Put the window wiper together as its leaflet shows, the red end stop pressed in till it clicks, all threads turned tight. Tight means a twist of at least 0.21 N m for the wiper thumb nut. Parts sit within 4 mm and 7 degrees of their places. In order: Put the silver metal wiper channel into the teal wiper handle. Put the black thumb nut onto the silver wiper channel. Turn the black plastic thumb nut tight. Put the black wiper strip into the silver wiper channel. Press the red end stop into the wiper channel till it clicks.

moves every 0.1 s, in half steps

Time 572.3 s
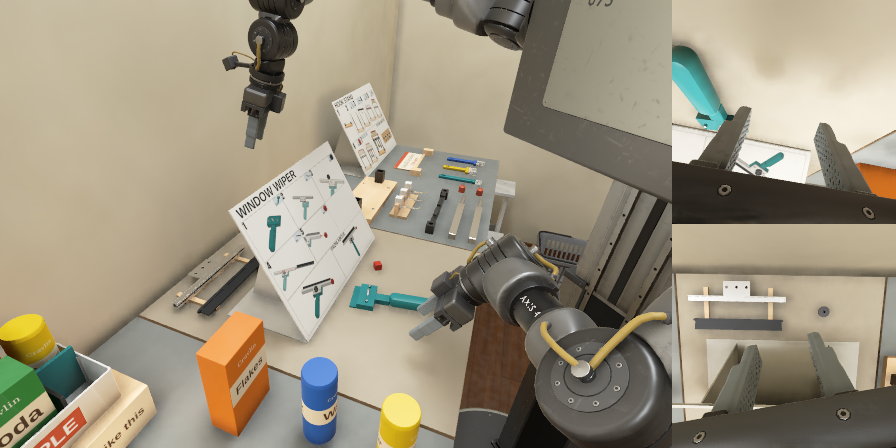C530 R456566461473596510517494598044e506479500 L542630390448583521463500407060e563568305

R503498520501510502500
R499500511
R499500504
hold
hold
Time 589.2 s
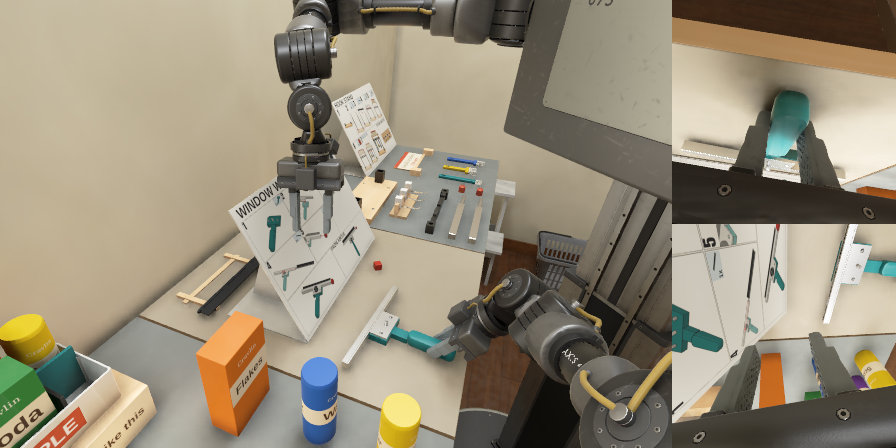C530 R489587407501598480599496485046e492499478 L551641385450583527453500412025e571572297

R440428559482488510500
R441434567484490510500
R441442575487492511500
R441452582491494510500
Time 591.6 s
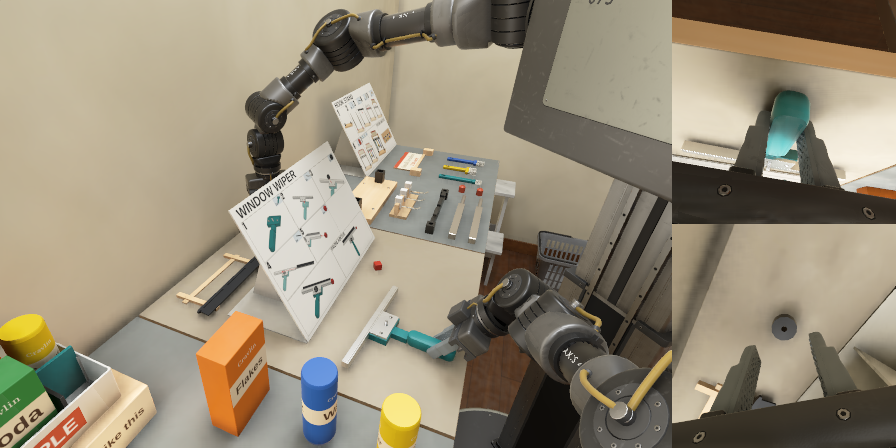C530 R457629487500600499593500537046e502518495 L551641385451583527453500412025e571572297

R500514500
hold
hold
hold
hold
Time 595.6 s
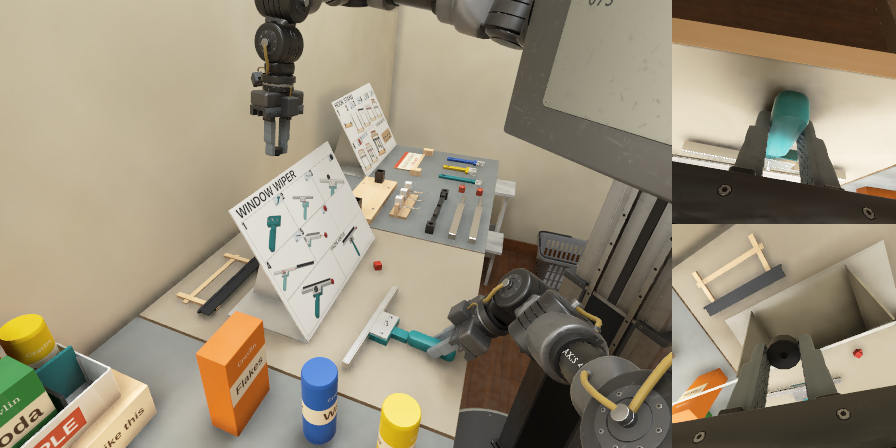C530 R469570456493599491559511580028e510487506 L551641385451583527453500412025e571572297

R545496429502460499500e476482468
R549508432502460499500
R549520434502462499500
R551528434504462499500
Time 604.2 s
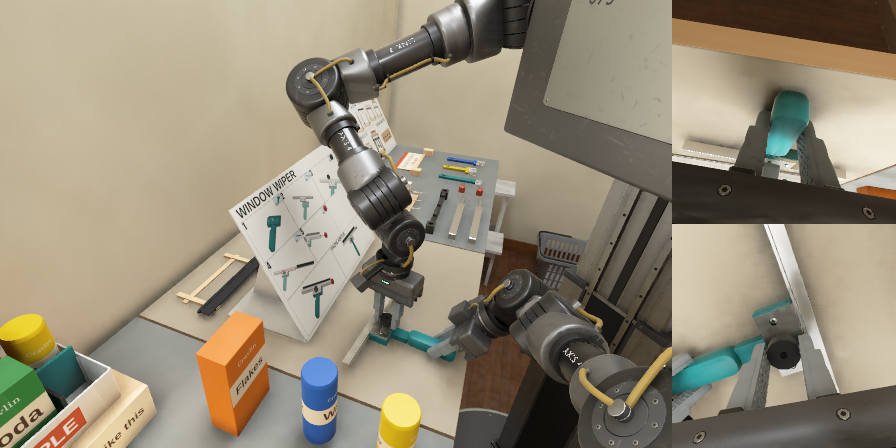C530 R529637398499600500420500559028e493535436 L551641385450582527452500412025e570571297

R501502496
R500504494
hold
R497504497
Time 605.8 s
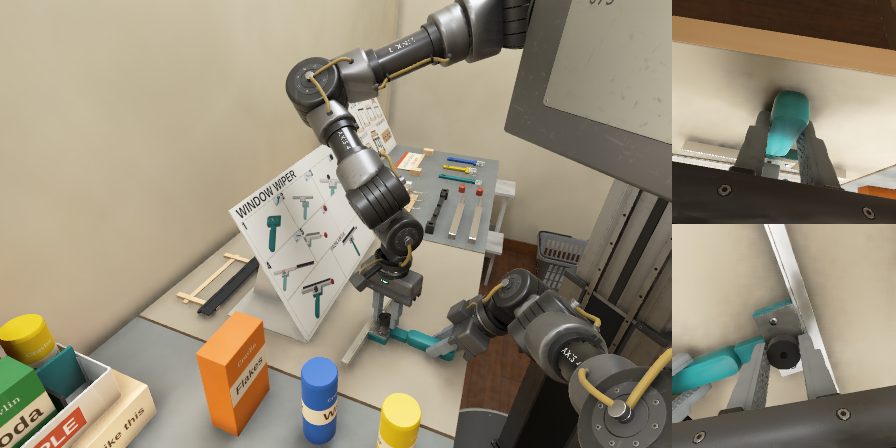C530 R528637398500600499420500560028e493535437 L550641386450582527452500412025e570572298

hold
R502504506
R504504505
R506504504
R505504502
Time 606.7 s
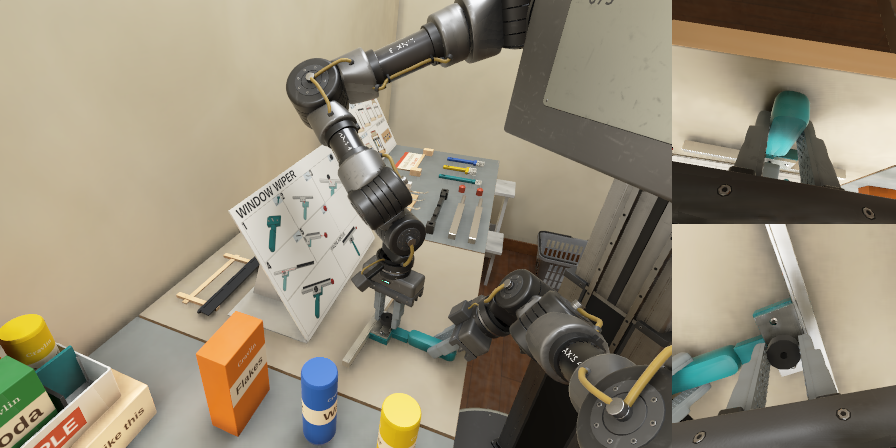C530 R529637398499600499420500560028e493535437 L551641386450582528452500412025e570571297

hold
R504504492
R503502490
hold
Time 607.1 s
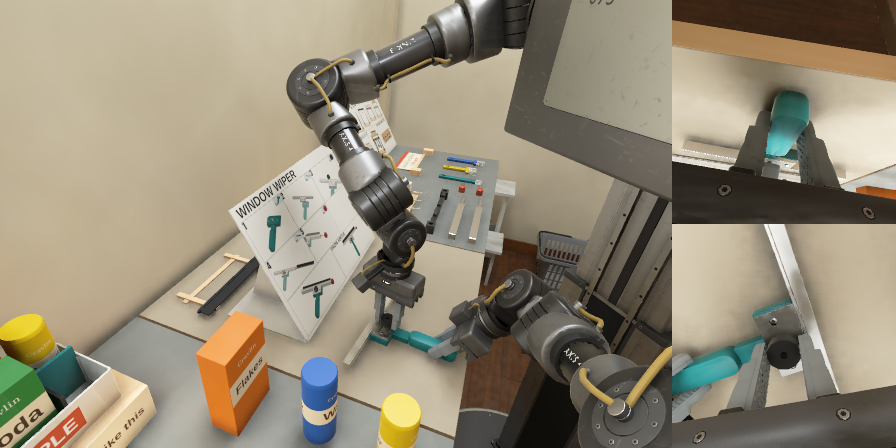C530 R529637397499600500420500559028e493535436 L551641385450582527453500412025e570571297

R504504492
R502504495
R501504497
R498502501
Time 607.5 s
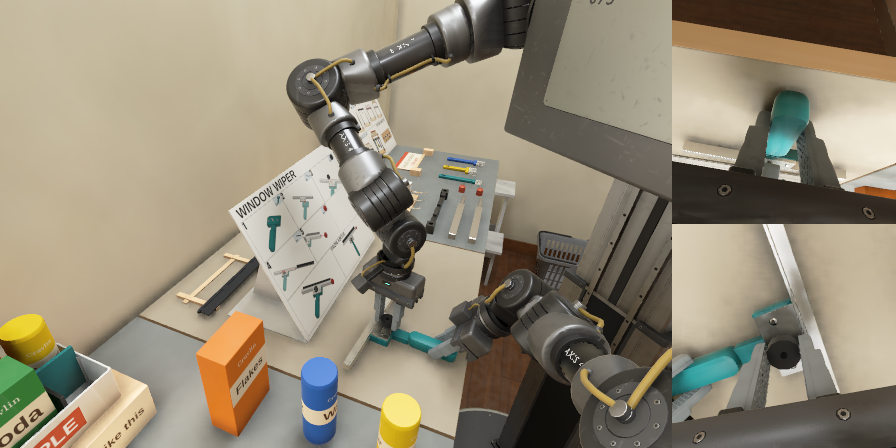C530 R529637397499600500420499559028e493535435 L551641385450582527453500412025e570572297

R497502503
R497504503
R499504503
R499504503
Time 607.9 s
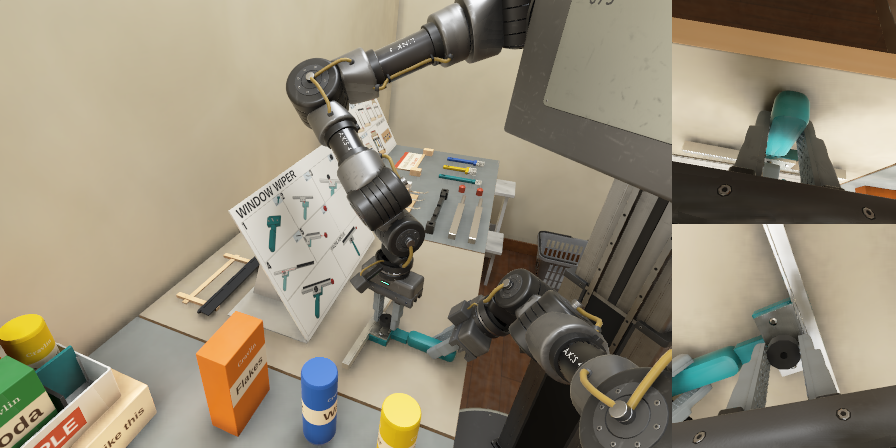C530 R528637397499600500420500559028e493535436 L551641385450582527453500412025e570572297

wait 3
R496504499
hold
R494504500
R492502501
R491504499
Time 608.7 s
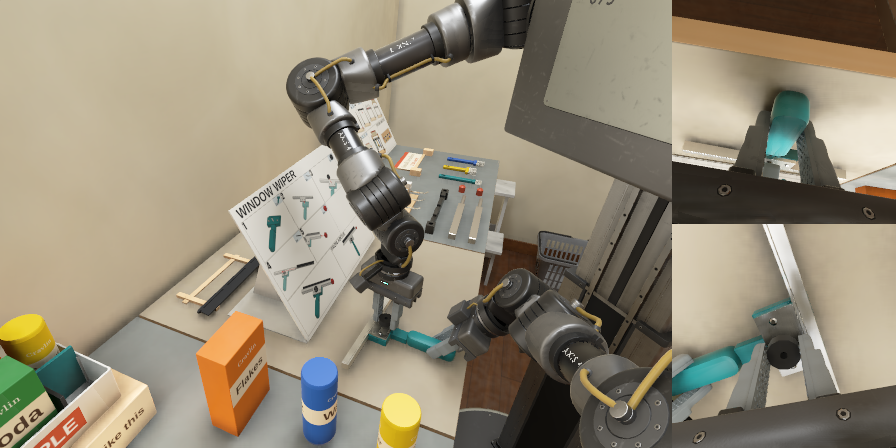C530 R528637397500600500420500559028e493535436 L551641385450582527453500412025e570572297

R489504499
R490504501
R500500500500500500500 L500500500500500500500
R500500500
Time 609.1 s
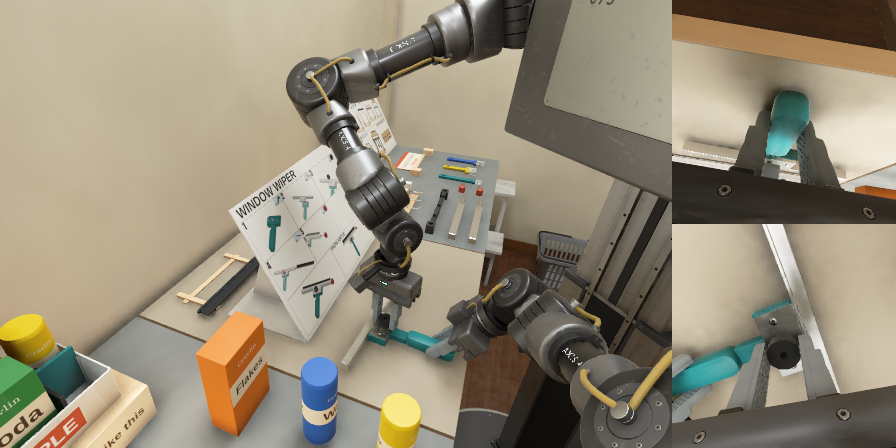C530 R528637397500600500419500559028e493535437 L550641385450582526453500411025e570572298

hold
hold
hold
R500500500500506500500
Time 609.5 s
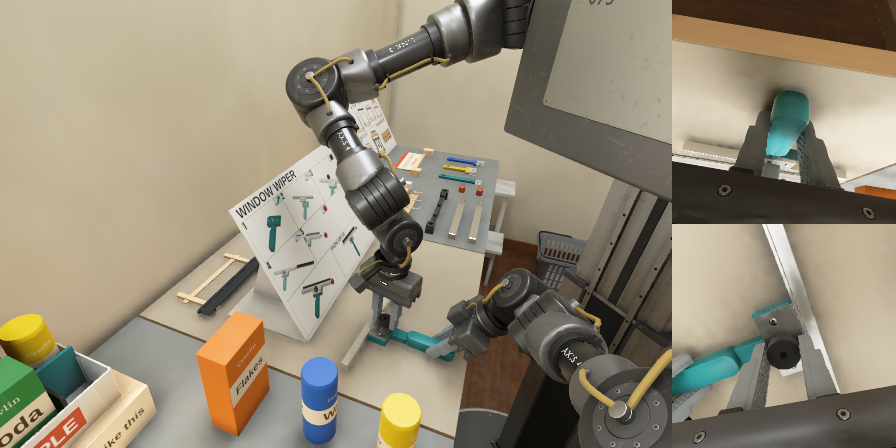C530 R528637397500600500419500559028e493535436 L550641385450582526453500412025e570572297

R500500500500542500500
R500500500500582500500
R500500500499604498500 L500500500
R500500500499608498500e507518519
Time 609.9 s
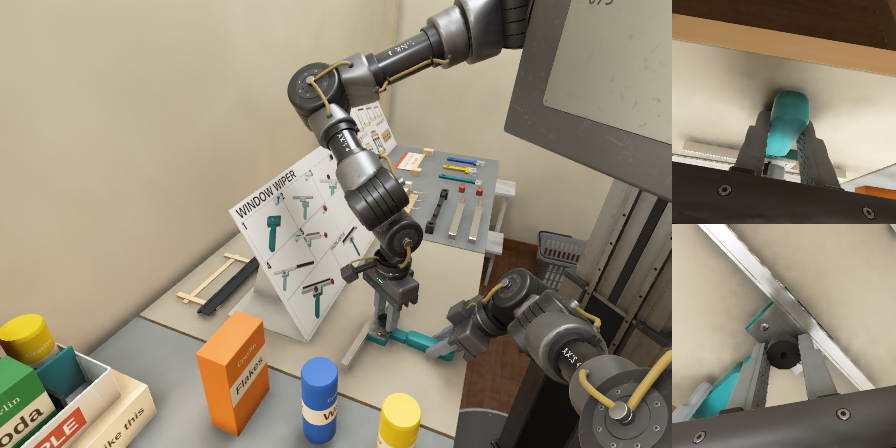C530 R528637397500600500455500589028e494538439 L550641385450582526453500412025e570572297

R500500500500608500500
R500500500500608500500
R500500500499608498500
R500500500499608498500e508514516
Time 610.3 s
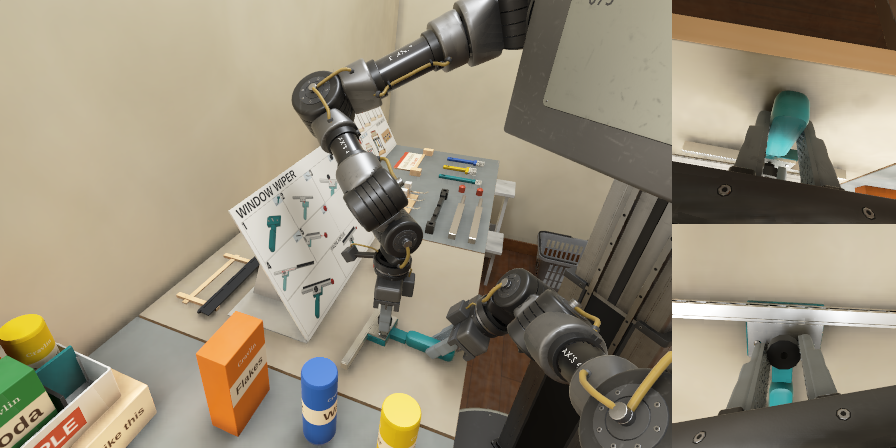C530 R528637397500600500529500596028e495542442 L550641385450582527453500412025e571572297

R500500500500608500500
R500500500500608500500
R500500500500610500500
R500500500500610500500e507516514
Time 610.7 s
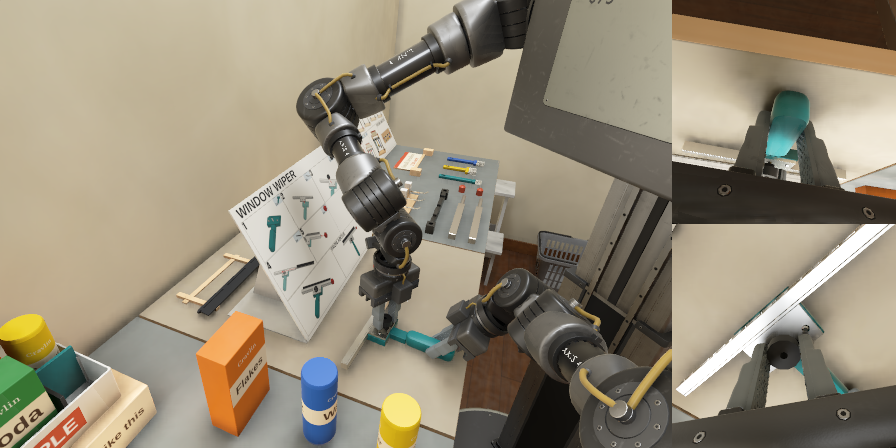C530 R528637397500600500587500549028e497545445 L550641385450582527453500412025e571572297

R500500500498608501500
R500500500498608501500
R500500500499610498500e499500503
R500500500499610498500e495492498
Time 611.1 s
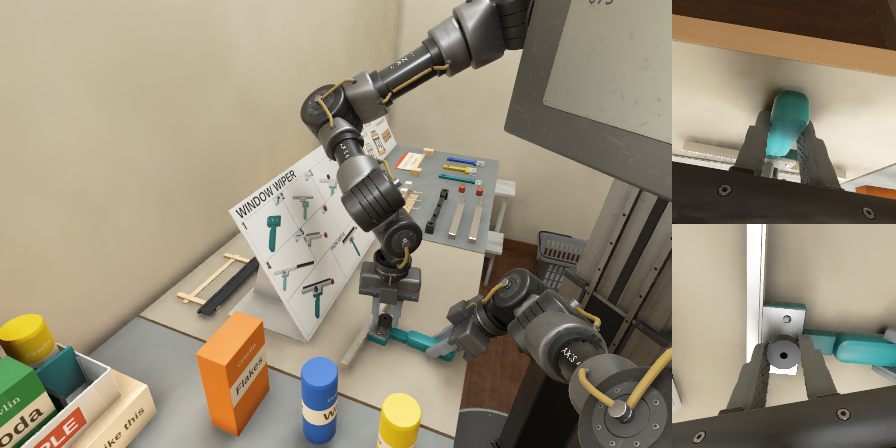C530 R528637397500600500597500474028e499547447 L550641385450582527453500412025e570572297

R500500500500608500500
R500500500500602500500
R500500500497566499500
hold
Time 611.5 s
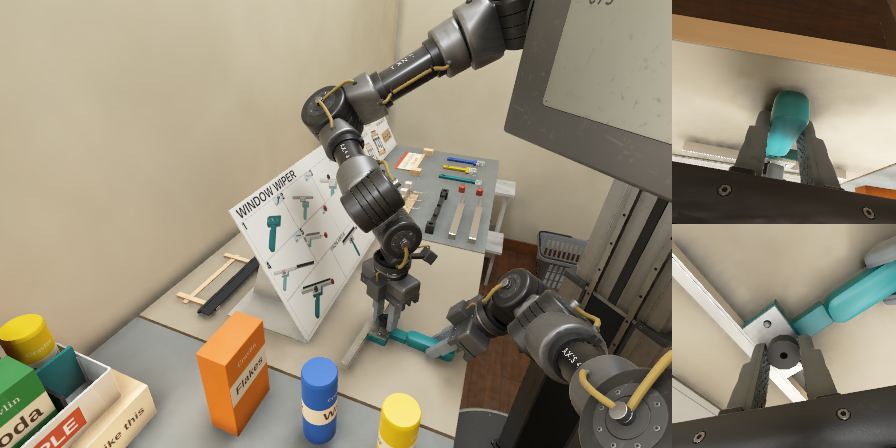C530 R528637397500600500561500421028e500549447 L550641385450582526453500412025e570572297

R500500500500504500500
R500500500
hold
hold
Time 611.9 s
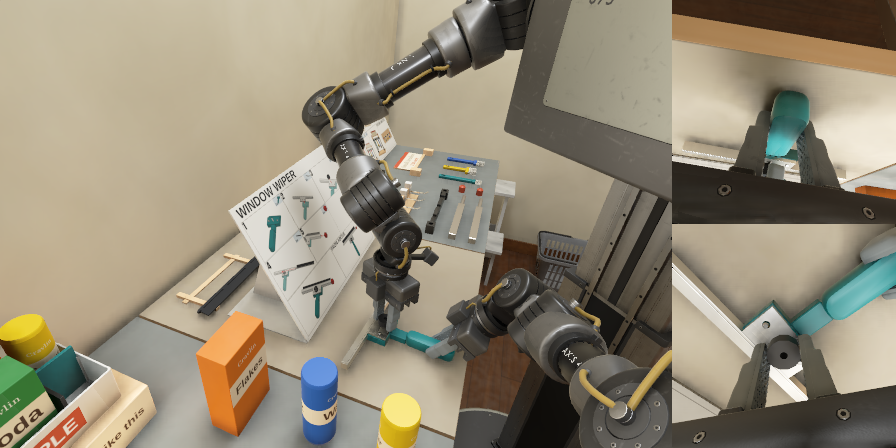C530 R528637397500600500559500419028e500549447 L550641385450582527453500412025e570572297

R500500500500500500510
hold
hold
hold
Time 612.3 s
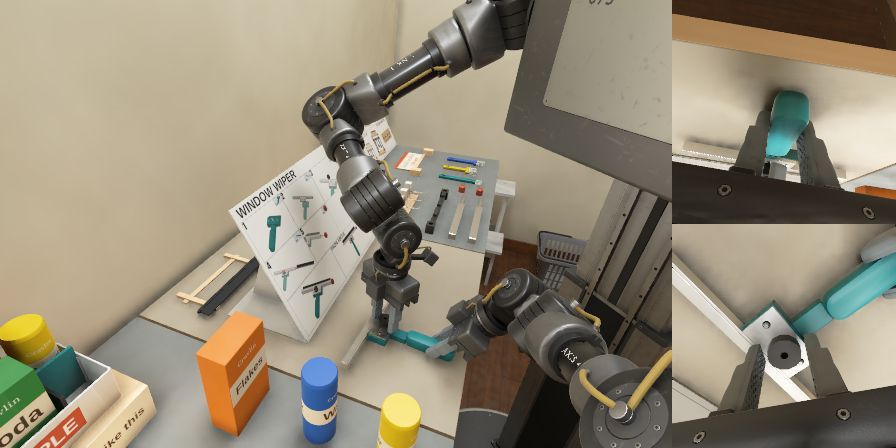C530 R528637397500600500559500419038e500549447 L550641385450582526453500412025e571572297

R500500500500486500500
R503500501500446500500
R502500499500408500500e489482491
R502500499500390500500
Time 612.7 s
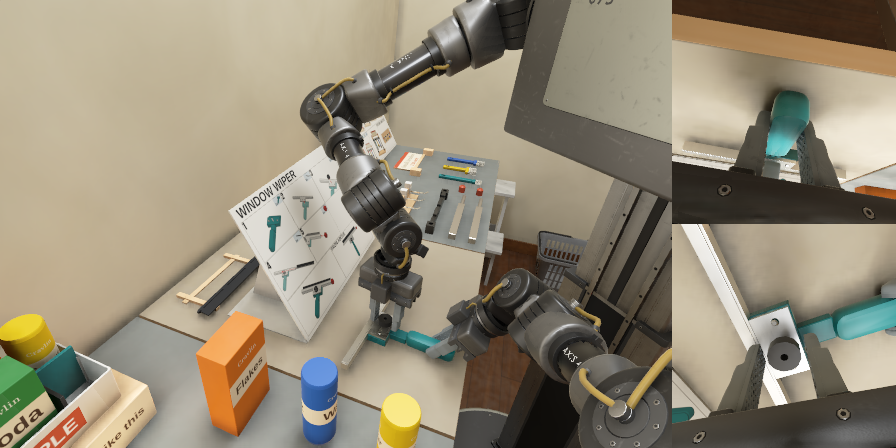C530 R528637397500600500588500452038e499547447 L550641385450582526453500412025e570572297

R500500500500388500500
R501500502500386500500
R501500502500386500500e489480487
R500500500500388500500
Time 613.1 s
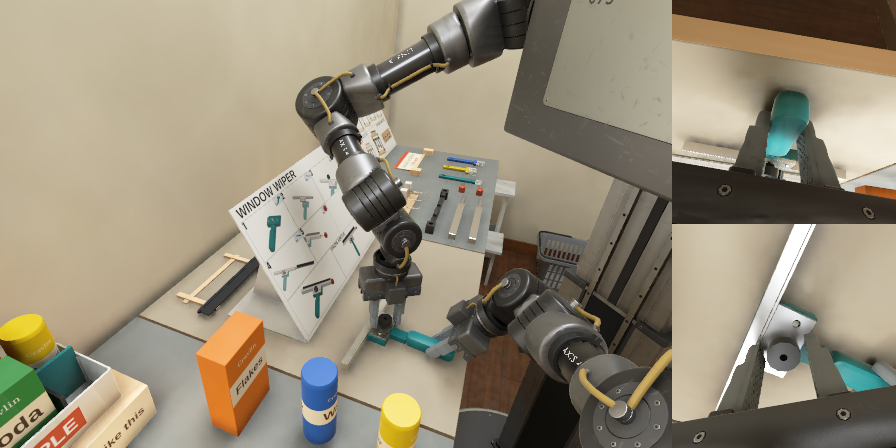C530 R528638397500600500596500529038e497544444 L550641385450582526453500412025e570572297

R500500500501386502500
R500498500501386502500e490480482
R502500499500386500500
R500500500500386500500
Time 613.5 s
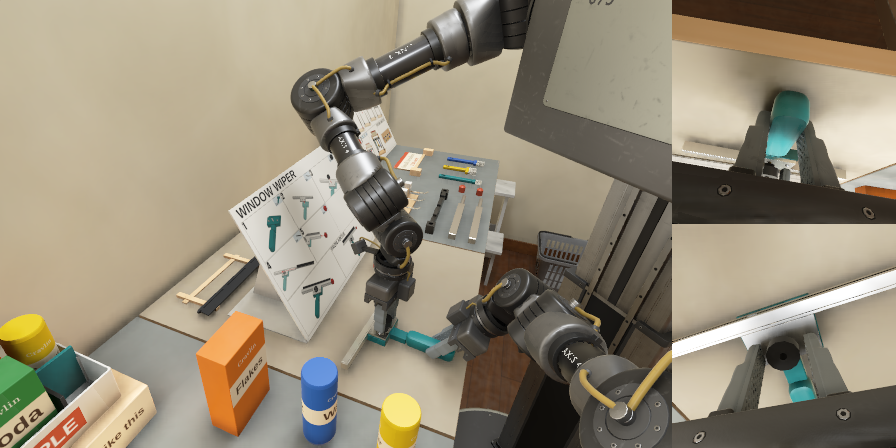C530 R528638397500600500546500589038e495540441 L550641385450582527453500412025e571572297

R500500500500386500500e492478482
R500498500500386500500
R502500499500386500500
R502500499500386500500e493480479
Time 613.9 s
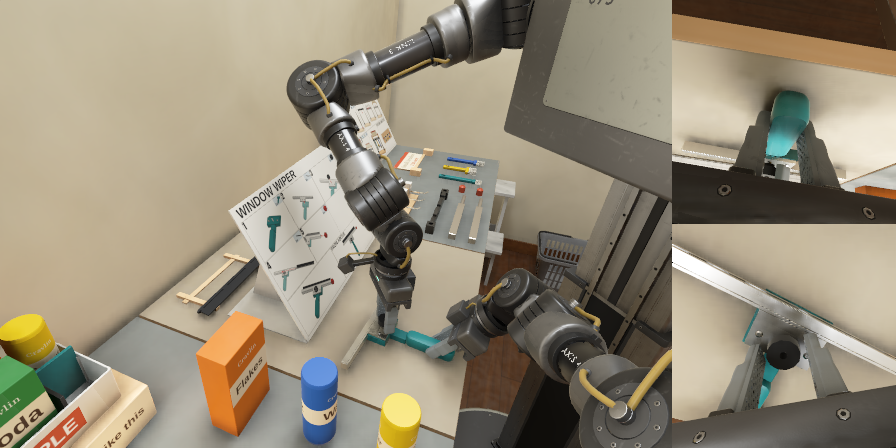C530 R528638397500600500468500595038e493536437 L550641385450582527453500412025e570572297

R500500500500386500500e497490491
R498498501501388502500
R500500500500388500500e501502504
R500500500498386501500e501504508
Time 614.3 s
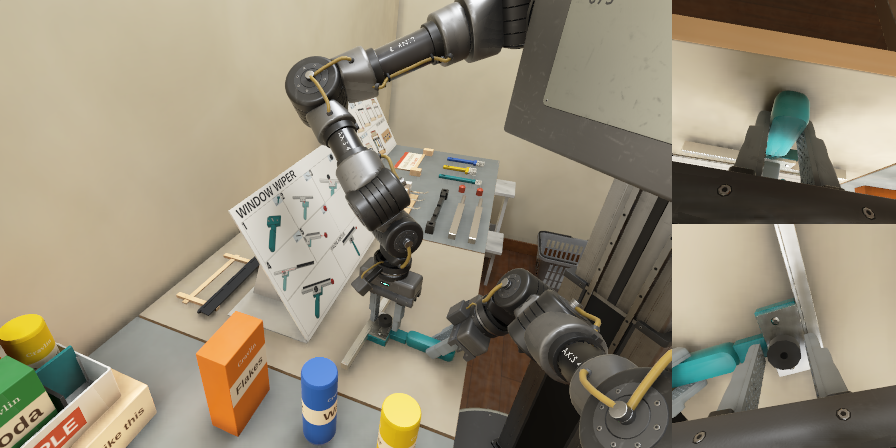C530 R528637397500600500415500553038e493534435 L550641385450582526453500412025e570572297

R501500502500386500500
R500500500500386500500e500500500
R499500498500386500500
R501500502500386500500e501504504
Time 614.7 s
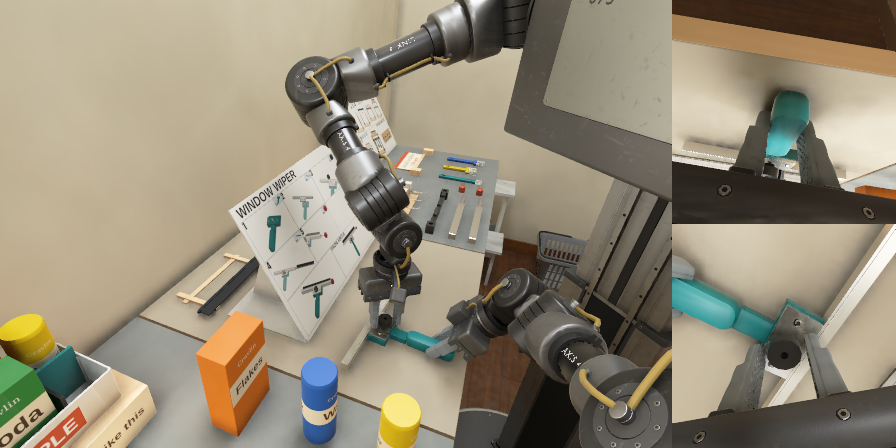C530 R528638397500600500406500465038e493534436 L550641385450582527453500412025e570572297

R500498500498386501500e502504506
R501500502500388500500
R499500498501386502500e501502497
R501500497501386502500
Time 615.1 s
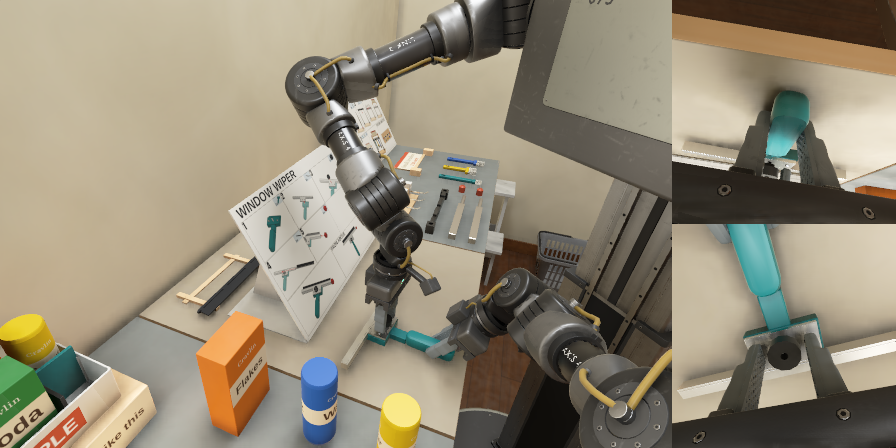C530 R528638397500600500459500409038e493534436 L550641385450582527453500412025e571572297

R502500499500398500500
R500500500500438500500
R499500503500478500500
hold
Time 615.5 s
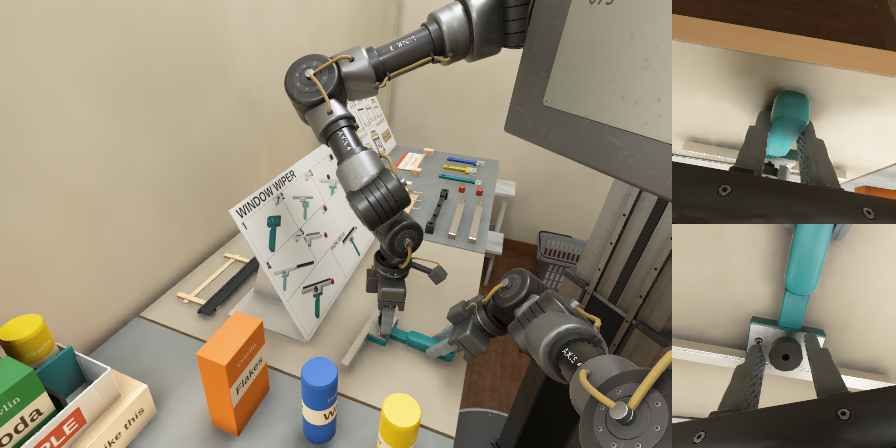C530 R528638398500600500495500400038e492533434 L550641385450582526453500412025e571572297

R500500500500502500462
hold
R500500500500500500500
hold
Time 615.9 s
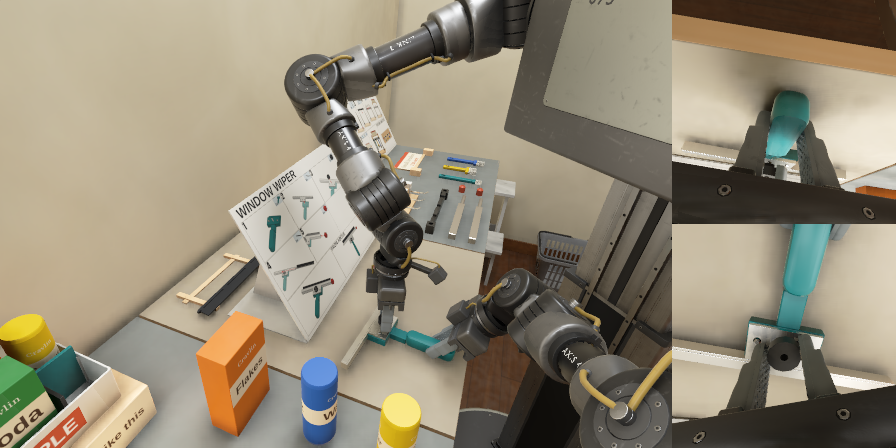C530 R528638397500600500495500400028e492533434 L550641385450582527453500412025e571572297

R500500500500514500500
R500500500500554500500
R500500500500592500500
R500500500500612500500
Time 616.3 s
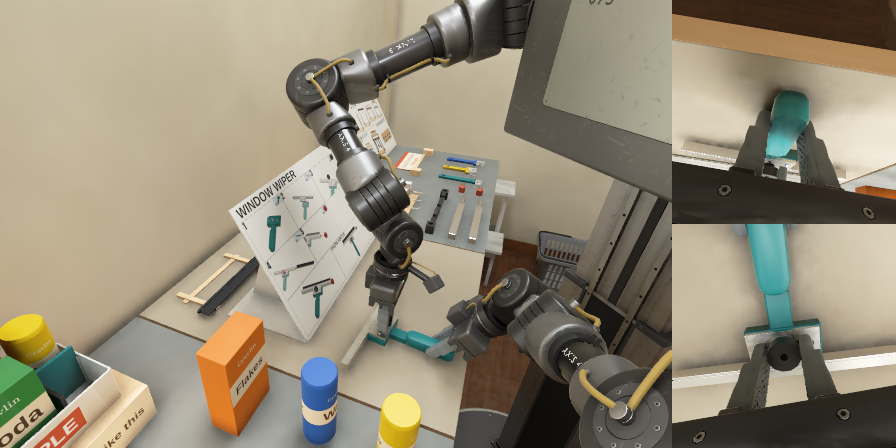C530 R528638397500600500453500412028e493535436 L550641385450582527453500412025e570572297

R501500502499614498500
R501500502499616498500
R501500502499616498500
R500500500500616500500
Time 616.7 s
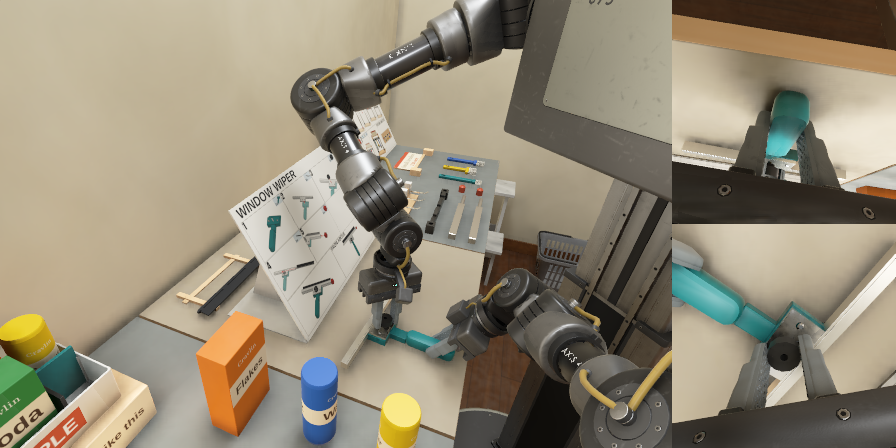C530 R528638397500600500404500474028e495540441 L550641386450583527453500412025e571572297

R500500500500616500500
R500500500499616498500
R500500500499616498500e507514514
R501500502499614498500
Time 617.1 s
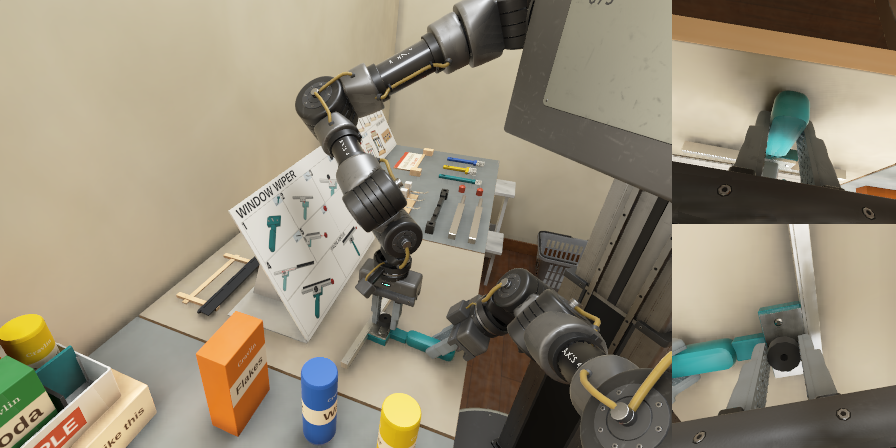C530 R528638397500600500410500543028e497544444 L550641385450583527453500412025e571572297

R500500500499616498500
R500500500499616498500
R500500500499616498500
R503500501499614498500e501502504
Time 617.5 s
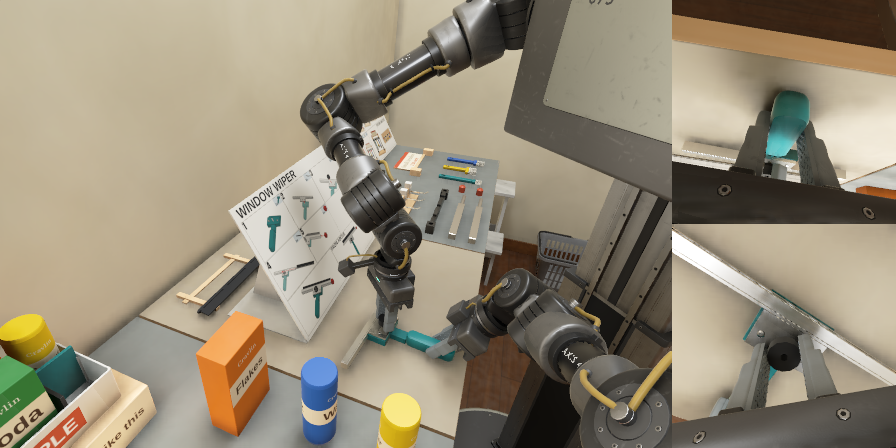C530 R528638397500600500479500598028e499547447 L550641385450583527453500412025e571572297

R502500499497616499500e496494501
R502500499497616499500
R502500499499616498500e501500502
R500500500499616498500e498498501
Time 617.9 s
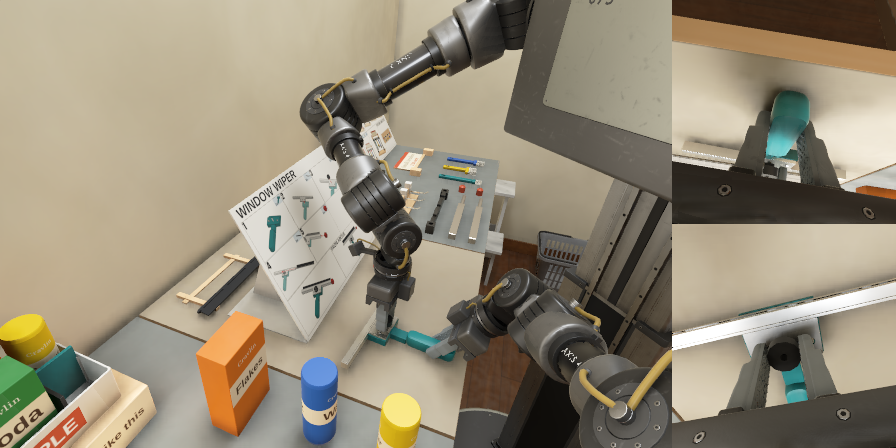C530 R528638397500600500557500582028e499547446 L550641385450583527453500412025e570572297

R500500500498616501500
R502500499498616501500e501500502
R500500500500616500500
R500500500499616498500e501500502
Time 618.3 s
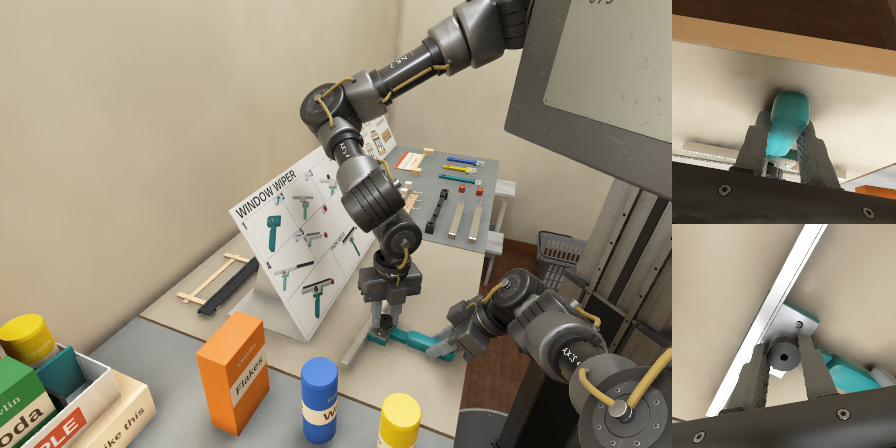C530 R528638397500600500599500515028e499547447 L550641385450582527453500412025e570572297

R502500499499616498500e497496499
R500500500498614501500
R500500500500616500500e504508507
R500500500499616498500
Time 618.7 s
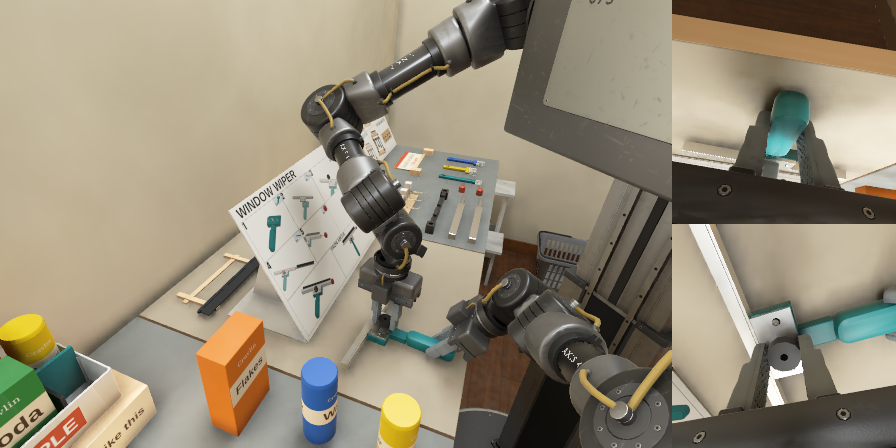C530 R528638397500600500579500439028e499548447 L550641385450582527453500412025e571572297

R500500500500604500500
R500498500500564500500
hold
hold
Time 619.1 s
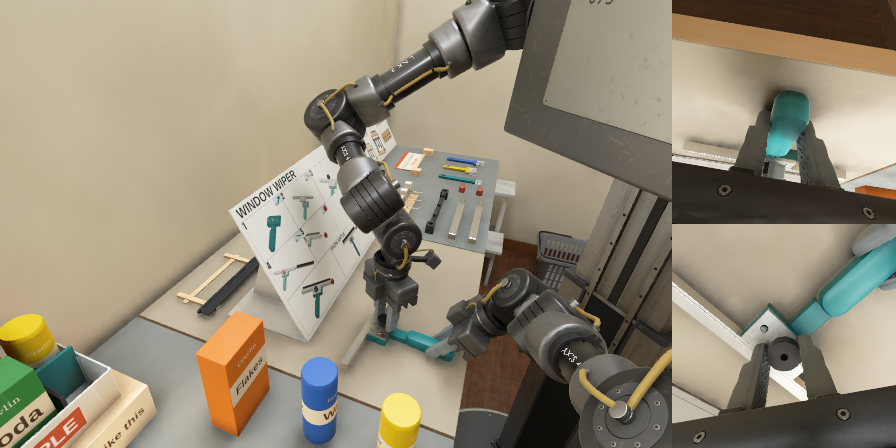C530 R528638397500600500551500414028e501550448 L550641385450582527453500412025e570572297

hold
R500500500498500501510
hold
hold
hold
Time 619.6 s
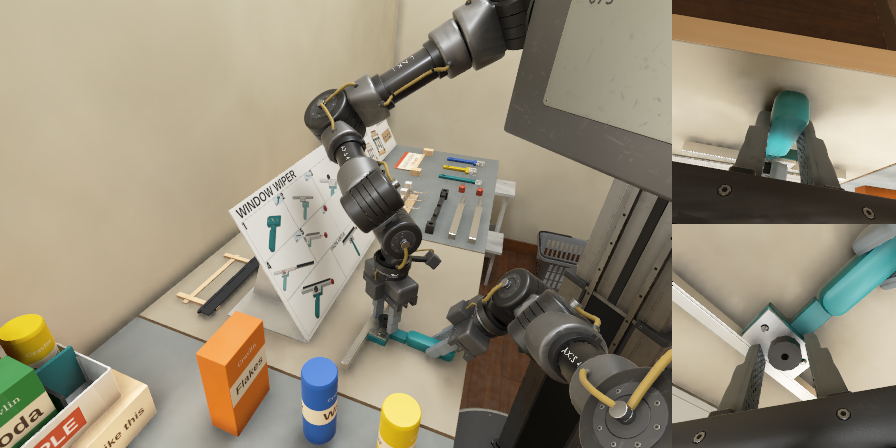C530 R528638397499600500550500414038e501550449 L550641385450582527453500411025e570572297

R502498499500478500500
R502498499500436500500e490486491
R500500500500402500500
R500500500500388500500
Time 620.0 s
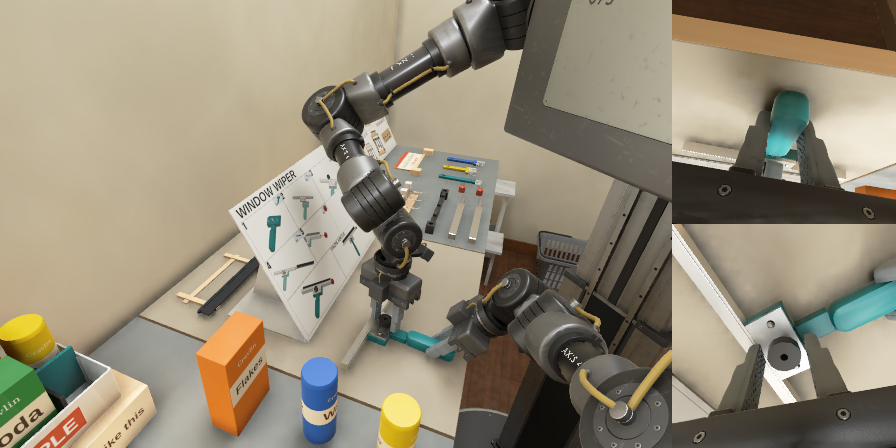C530 R528638397500600499579500439038e499548448 L550641385450582527453500412025e571572297

R500500500500386500500
R500498500501384502500e488478483
R500500500501384502500
R500500500501384502500
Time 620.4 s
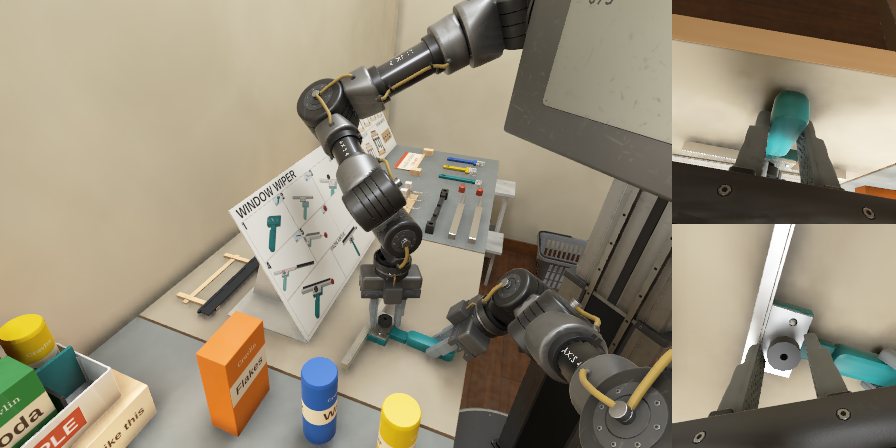C530 R528638397500600499599500515038e497544445 L550641385450582526453500412025e571572297

R500500500500384500500
R500498500500384500500e489478481
R500498500501384502500
R502500499501384502500
